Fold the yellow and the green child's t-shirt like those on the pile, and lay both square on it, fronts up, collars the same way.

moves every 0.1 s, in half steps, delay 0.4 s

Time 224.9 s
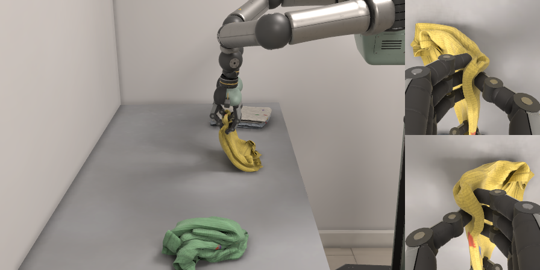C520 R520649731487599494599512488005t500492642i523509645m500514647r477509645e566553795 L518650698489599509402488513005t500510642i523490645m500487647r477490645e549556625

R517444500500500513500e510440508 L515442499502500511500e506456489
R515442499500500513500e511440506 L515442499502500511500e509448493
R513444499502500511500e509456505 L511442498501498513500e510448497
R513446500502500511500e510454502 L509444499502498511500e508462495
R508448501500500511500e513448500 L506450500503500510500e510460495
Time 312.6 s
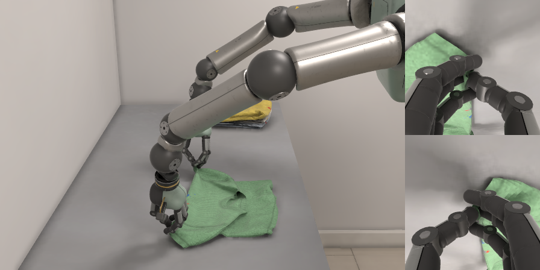C520 R488678683488594468598505479000t500498642i523499644m500514649r477501644e563569705 L474678577497594534403489521000t500502642i523501644m500487649r477501644e536568526

L500500500
R504498500
hold
hold
hold
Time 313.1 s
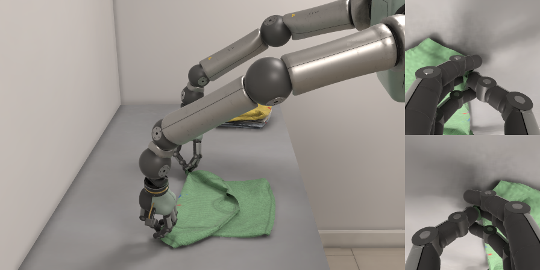C520 R483680684488594468598505479000t500498642i523499644m500514649r477501644e560573698 L469680577496594535403488521000t500502642i523501644m500487649r477501644e536571532

Lr500501500
Rt500506497i500501500m500486495r500501500 Lt500494497i500499500m500513495r500499500
Rt500499501i500505502m500490497r500504502 L503496499t500501500i500494501m500509496r500495501
R504496500t500493503i500509503m500494498r500507503 Lt500507503i500490503m500505498r500491503
Rt500492503i500509503m500495498r500507503 Lt500509503i500491503m500504498r500491503
Rt500492502i500506501m500496497 Lt500509503
Ri500502501m500495498r500502501 Lm500504498r500498501
Rt500495500i500503500m500500498r500504500 Lt500505501i500496500m500499499r500496500
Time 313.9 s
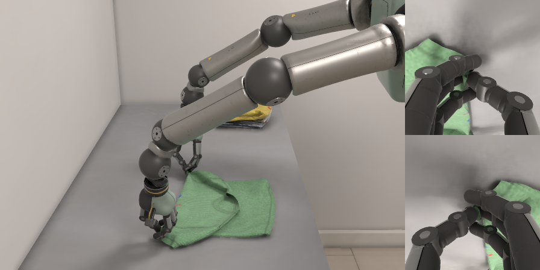C520 R483680684488594468598506479000t500496643i523502645m500514649r477503645e560573698 L469680577496594535403488521000t500503642i523498644m500487648r477498644e536571532

R502496501t500499500i500501500m500501500r500501500 L503496497t500501500i500499500m500500499r500499500
R502494501t500497500i500504500m500505501r500504500 Lt500503500i500496500m500496501r500496500
Rt500499500i500501500m500502501r500501500 L501494496t500500499i500499500m500499501r500499500
R504496501t500496500i500504500m500505500r500504500 Lt500503500i500496500m500496501r500496500
R504494501t500499500i500501500m500501500r500501500 L501496496t500500499i500499500m500499500r500499500
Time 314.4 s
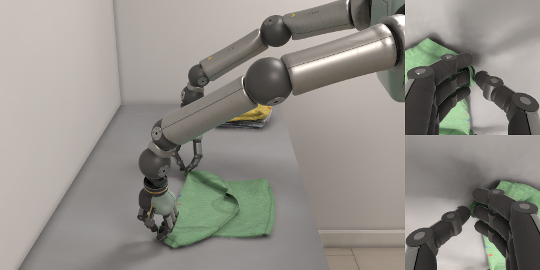C520 R483680684488594468598506479004t500487645i523510647m500509646r477510647e560573697 L469680577496594535403488521005t500513645i523490647m500490646r477490647e536571532

R504494501t500497500i500504500m500504500r500504500 L503496497t500503500i500497500m500496500r500496500
Rt500499500i500501500m500501500r500501500 L503496499t500501500i500499500m500499500r500499500
R502496501t500496500i500504500m500504500r500504500 L501494498t500504500i500496500m500496500r500496500
R502494501t500499500i500501500m500501500r500501500 Lt500501500i500499500m500499500r500499500
Rt500497500i500504500m500503500r500504500 L503496497t500504500i500497500m500496500r500497500
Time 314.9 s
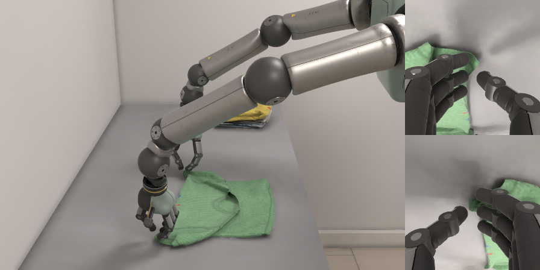C520 R482679684488594468598506479011t500485645i523513647m500513646r477513647e559572697 L468680577496594535403488521009t500514645i523487647m500487647r477487647e536571532

Rt500494500i500506500m500506500r500506500 L503496497t500506500i500494500m500494500r500494500
Rt500492500i500508500m500508500r500508500 Lt500508500i500492500m500492500r500492500
Rt500494500m500506500
hold
hold
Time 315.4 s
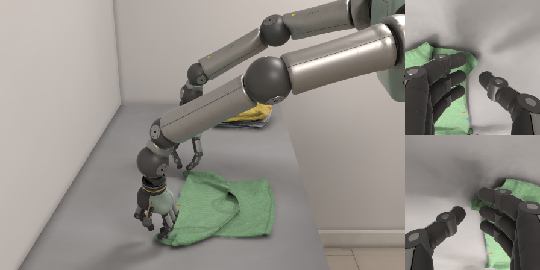C520 R482679685488594468598506479018t500481645i523517647m500517646r477517647e559572697 L468679576496594535403488521017t500518645i523484647m500483647r477483647e536571532

hold
hold
R504492500500496500500 L503492499498502499500
R504484501502492501500 L503486497496506500500
R506476502506488500500 L505478498495510502500
R510472502509482499500 L508470496493514502500
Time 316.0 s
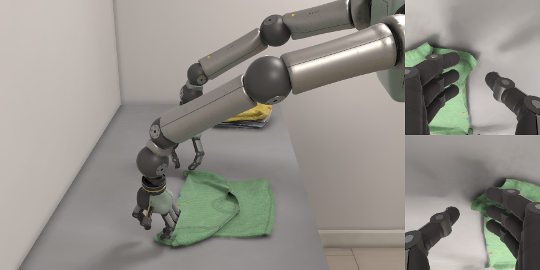C520 R482679685488594468598506479032t500475645i523524647m500524647r477524647e559572697 L468679576496594535403488521031t500525645i523476647m500476647r477476647e536571532

R513468499511478500500 L513466494489516500500
R516466497510476502500 L517466496489518502500
R522468498511476500500 L520468497489520502500e498478506
R527470495511476500500 L527472497489520502500e495482502
R531476492511476500500 L530478499489518500500e499484504
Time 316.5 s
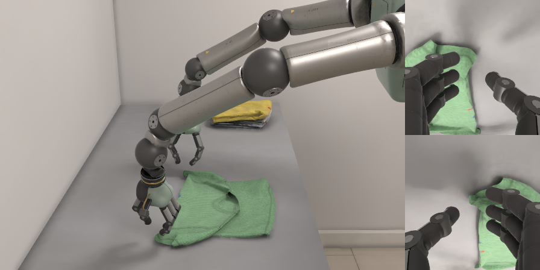C520 R483673685492596472600506493032t500475645i523524647m500524647r477524647e558566697 L469673575499596529406489532031t500525645i523476647m500476647r477476647e535564533

R534480494511476500500e504484508 L533480497489518500500e499484502
R538486491513476500500e502494511 L537486499489520502500
R536490490511476500500e502492505 L536490501489518502500
R536494490511476500500 L538494501489518502500
R538498489511476500500 L538496501489518502500
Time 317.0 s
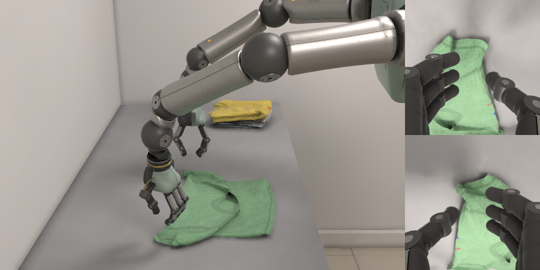C520 R490666684497598481598506517032t500475645i523524647m500524647r477524647e559557702 L475667575502598519413492549031t500525645i523476647m500476647r477476647e534557530

R537498486511476500500 L538498501489520500500e498504506
R536500488511476500500e499502502 L538500501489520500500
R534502489511476500500e499508502 L538504501489518502500
R534502489511478500500 L533502502489516502500
R527500491508484501500 L527502502491514501500
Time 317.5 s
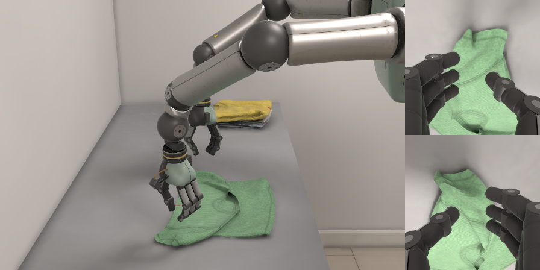C520 R499665682500600491592503539032t500475645i523524647m500524647r477524647e561553705 L485665575502600508424496565031t500525645i523476647m500476647r477476647e534553529

R520500492506488500500 L522502499494510500500
R513502494503492499500 L515502499
L506498500500502500500
hold
hold
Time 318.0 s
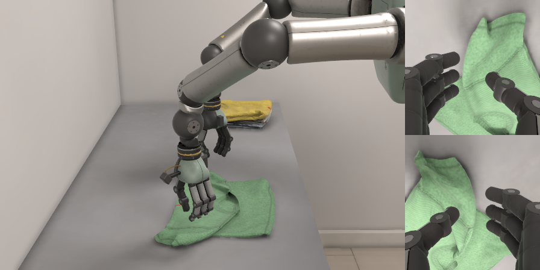C520 R506666679501600500583499555032t500475645i523524647m500524647r477524647e562552707 L493666575501600499434502575031t500525645i523476647m500476647r477476647e534551530

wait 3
L503500499
hold
hold
L502498501
hold
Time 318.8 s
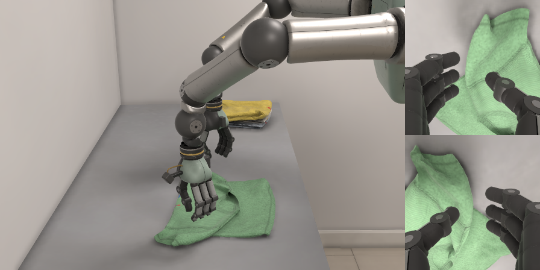C520 R507667679502600500582499557032t500475645i523524647m500524647r477524647e562552706 L493666575501600499435502576031t500525645i523476647m500476647r477476647e534551530

R503498497 L504500501
R505502491502502501500 L509504505500498500500
R506506483502506501500 L513508511500496500500
R508512473500508500500 L517512517500494500500
R507514469500510500500 L518516520499492502500
R509518469500512500500 L518520520499492502500
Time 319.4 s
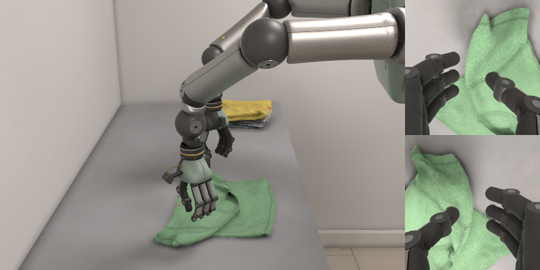C520 R507667679501600500583499556032t500475645i523524647m500524647r477524647e562552706 L493667576501600499435502576031t500525645i523476647m500476647r477476647e534552531

R509520471500512500500 L518522520500492500500
R509520471500510500500 L518522520500490500500
R509522471502510501500 L517524517500492500500
R507526475502510501500 L514526514500492500500
R507528477500510500500 L511528511500492500500
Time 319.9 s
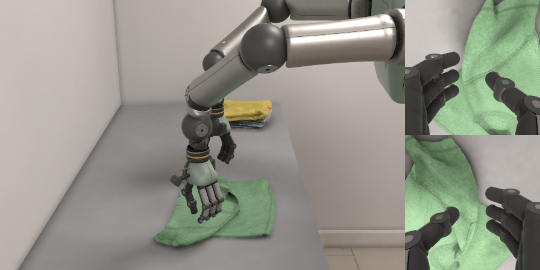C520 R508671672502600501587498549032t500475645i523524647m500524647r477524647e560556703 L497672581501600499430502571031t500525645i523476647m500476647r477476647e534556534

R506530483500512500500 L512530509500492500500
R505530487500512500500 L508530507500492500500
R503524493499508502500 L505524504500494500500
R503516497499504502500 L504516501499496502500
R503506499500502500500 L503506499
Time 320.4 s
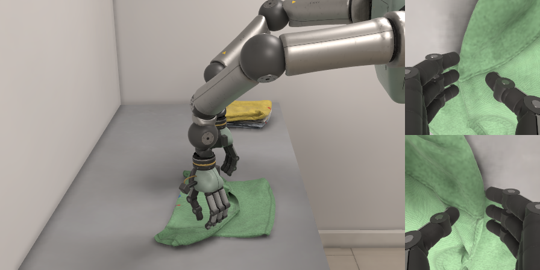C520 R510679665502600501592498540032t500475645i523524647m500524647r477524647e558563698 L501679585502600498424502565031t500525645i523476647m500476647r477476647e534562538

L503500499502498501500
hold
L503498499500500500500
Rt500502500i500498500m500498500r500498500 Lt500499500i500501500m500501500r500501500
Rt500505499 L500498500t500495499i500503499m500504499r500503499
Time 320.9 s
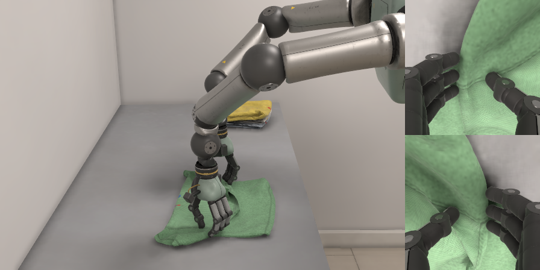C520 R510684663502600501594498535032t500475645i523524647m500524646r477524647e558566697 L502684586501600498422502562031t500525645i523476647m500476647r477476647e534565539

R500498500t500509497i500495499m500496499r500495499 Lt500490497i500506498m500506498r500505498
R499498497t500514495i500492498m500493498r500493498 L500500500t500487496i500507498m500508498r500507498
R499498497r500493498 L499500502i500506499r500506499
R499498497t500508498i500495499m500495499r500495499 Lt500493498i500505500m500505499r500505500
Rt500505499i500496499m500496500r500496499 L500498500t500495499i500504500m500504500r500504500
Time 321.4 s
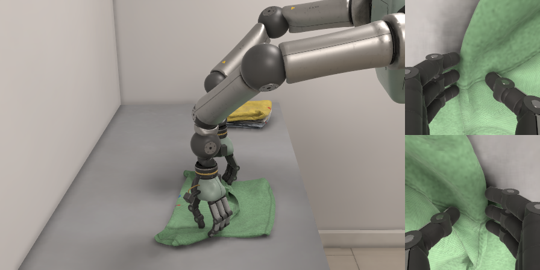C520 R510684663502600501594498535028t500477645i523523647m500522646r477522647e558566697 L501684586501600499421502562027t500523644i523478646m500478647r477478646e534565539

R501500498t500504500r500496500 L500498500t500496499i500504499m500504499r500504499
R501500498t500503500i500497500m500497500 L500498500t500496499i500504499r500504499
R499498497t500503500i500497500m500497500r500497500 L500498500t500496500m500503500
Rt500503500i500497500m500496500r500497500 L500498500t500497500m500503500r500503500
R499498497t500504499i500497499m500496499r500497499 L500500500i500502500m500503500
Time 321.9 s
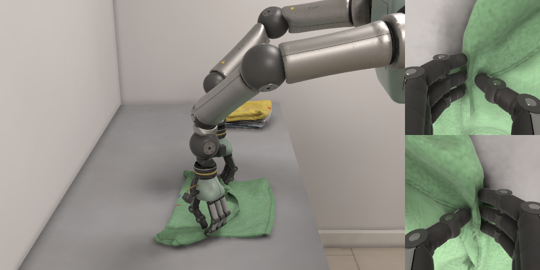C520 R509684663502600501594498535007t500490641i523514645m500515645r477514645e557566696 L501684587501600499421502562006t500511641i523486645m500486645r477486645e534566540

Ri500497499m500496499r500497499 L499500502t500497499i500503500m500503499r500503500
R501498498t500504499i500497500m500496499r500497500 L499498502
R500498500 L500498500i500502500m500503499r500502500
R498498499i500498500m500495499r500498500 L500498500t500497499i500502500m500504499
R499498497t500504499i500498500r500498500 Lr500501500
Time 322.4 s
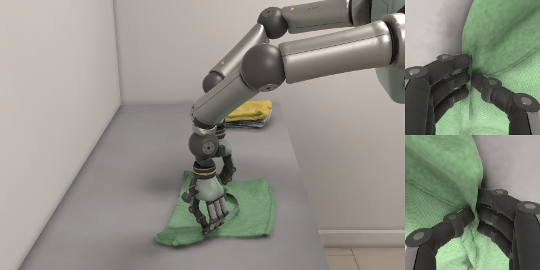C520 R508684663502600501594498535001t500494641i523510644m500512645r477510644e557566695 L500685587501600498421502562000t500507641i523490644m500490645r477490644e534566541

Ri500498500m500494499 L500500500r500501500
R501498498i500498500r500498500 L499500502t500496499i500501500m500505499r500502500
Rt500505498m500493498r500498499
Ri500498499r500498499 Li500501500
Rr500498499 Lt500496499i500501500r500501500
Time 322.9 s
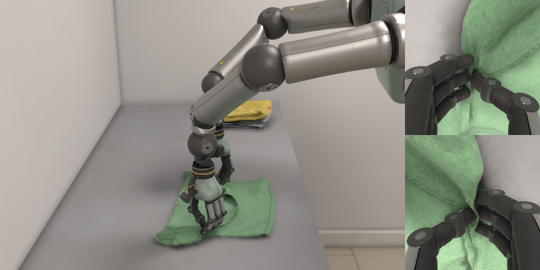C520 R508684663502600501594498535000t500494641i523507644m500512646r477507645e557566695 L500684587501600498421502562000t500506641i523493644m500490645r477492644e535566541

Li500502500m500506499r500501500
Ri500499500
L503498499t500495498m500507498r500502500
Rr500499500
Rt500506498 Lt500495498i500501499m500507497
Lm500508497r500502499
Ri500499500m500492498 Lt500495498i500501500
Rr500498500
R503496499i500498500m500491497 L503494499
R500488500 L501488498i500501500
R500480500t500507497r500498499 L500482500t500495498
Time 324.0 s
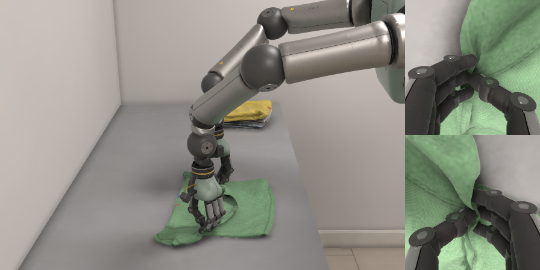C520 R507684662502600501594498535000t500495642i523505644m500512647r477505644e556566695 L499685588501600498421502562000t500504642i523496644m500490647r477496644e535566542

R500476500 L500476500
R500472500 L500472500
R498470499i500499500m500490497 L501470498t500495498i500501500
R501472498 L501470498m500509497
R501472498 L500472500
R500474500 L498474499t500495498r500501500
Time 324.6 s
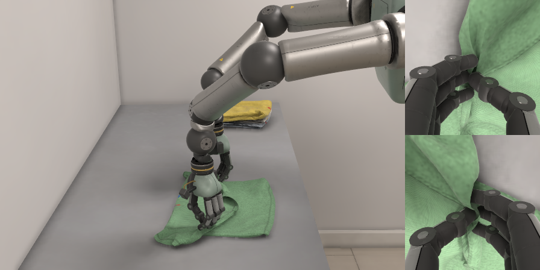C520 R507680663502600501594498535000t500495642i523503644m500512647r477504644e557563696 L499681588501600499421502562000t500504642i523497644m500489647r477496644e534563540

R500478500t500507497m500490496r500498500 L501478498
R500484500 L501484498
R500490500 Lt500495497i500501500m500510496r500501500
Ri500499500
R503498499m500489496
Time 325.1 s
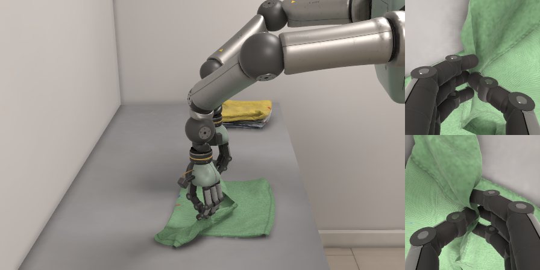C520 R506673663502600501594498535000t500495642i523503644m500512648r477504644e557559697 L498673588501600499421502562000t500503642i523498644m500490647r477497644e534559538

Lm500508497
Ri500499499 Lt500495498
hold
Lt500496499
L504498500t500500501i500498501m500506497r500498501
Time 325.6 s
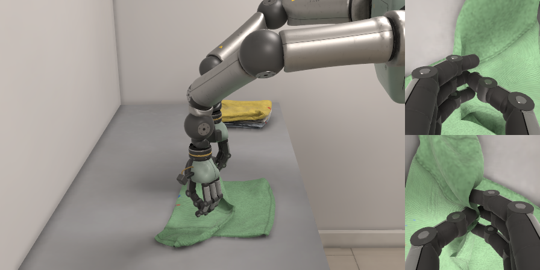C520 R506671663502600501594498535000t500496642i523502644m500513648r477502644e557559698 L498672588501600499421502562000t500502641i523498644m500491647r477498644e534558538

L505498498t500506502i500493502m500502498r500494502
L504498495t500511503i500489502m500497499r500490502
L505500493t500508503i500494502m500499500r500494502
L507500494t500508502i500494501m500496500r500494501
L507500494m500498500
L507500494t500507500i500494500m500495500r500494500
L507500494t500502500i500498500m500499500r500498500
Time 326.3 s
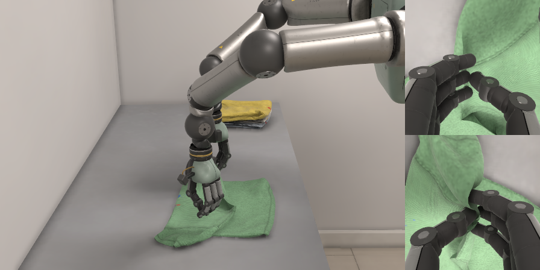C520 R506671663502600501594498535000t500496642i523502644m500513648r477502644e557559698 L498672587501600499421502562002t500509644i523491646m500490646r477491646e534558538

L507500494t500504500i500496500m500496500r500496500
L507500494i500498500m500498500r500498500
L507500494t500506500i500495500m500495500r500495500
L507500494t500502500i500498500m500498500r500498500
L507500494t500504500i500496500m500495500r500496500
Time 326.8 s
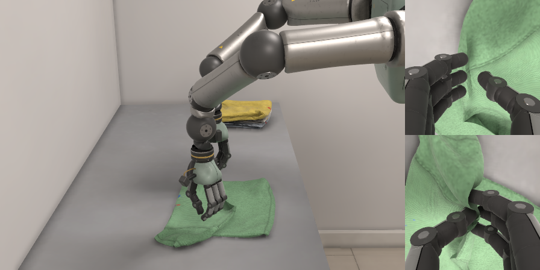C520 R506671663502600501594498535000t500496642i523502644m500513648r477502644e557559698 L499673586501600499421502562013t500516645i523485647m500486647r477485646e534558536

L507500494t500502500i500498500m500498500r500498500
Lt500505500i500495500m500495500r500495500
L503498497t500508500i500493500m500493500r500492500
L503498497t500509500i500492500m500492500r500492500
Lr500494500
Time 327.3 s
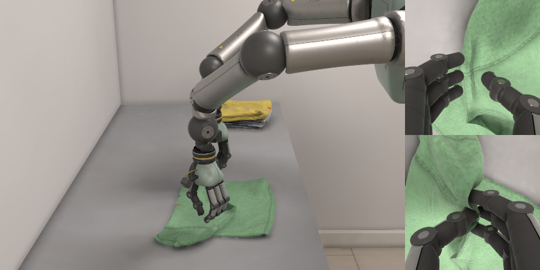C520 R506671663502600501594498535000t500496642i523502644m500513648r477502644e557559698 L501673584501600499421502562023t500521645i523481647m500480647r477481646e534558534

hold
hold
L504506500
L505512498500502500500t500499500
L504518495500504500500i500501500m500501500r500501500
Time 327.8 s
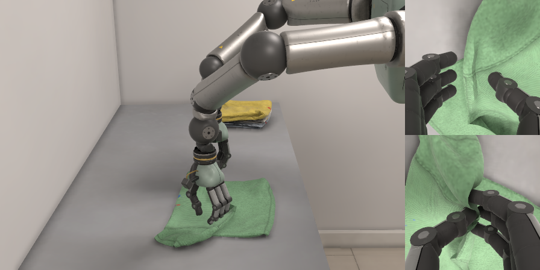C520 R506671663502600501594498535000t500496642i523502644m500513648r477502644e557559698 L501673584501600499421502562041t500530645i523472647m500472647r477471646e534558534

L504522495500504500500t500498500
L504522495500504500500t500497499i500502500m500502500e499514515
L503522497t500499500e501510513
L506522496502504501500t500498500r500501500
L506522496t500499500
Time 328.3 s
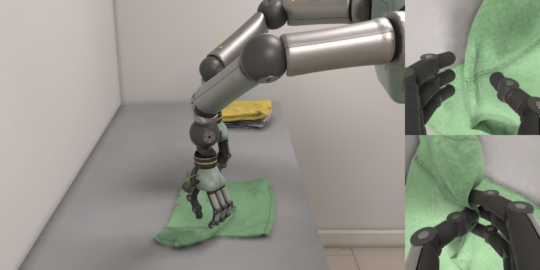C520 R506671663502600501594498535000t500496642i523502644m500513648r477502644e557559698 L501677583501600498423502563041t500530645i523472647m500472647r477471646e534561535

L504518495500502500500t500498500i500501500m500502500r500501500
L503514497500502500500t500500501m500501500r500501500
L503508499t500501500
Lt500501500m500499500
hold
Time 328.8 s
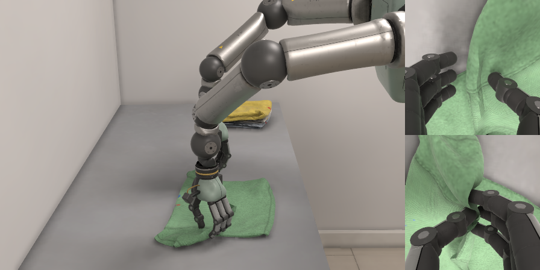C520 R506671663502600501594498535000t500496642i523502644m500513648r477502644e557559697 L502684582502600499425502566037t500528645i523473647m500474647r477472646e534564536

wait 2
L502498501t500495499i500503500m500503500r500502500
Lt500490497i500505499m500505499r500505499
L499498502t500486496i500507498m500507498r500507498
Lt500488497i500506499m500507499r500506499
Li500505499m500506499r500505499
L502498501t500494499i500505500m500505500r500504500
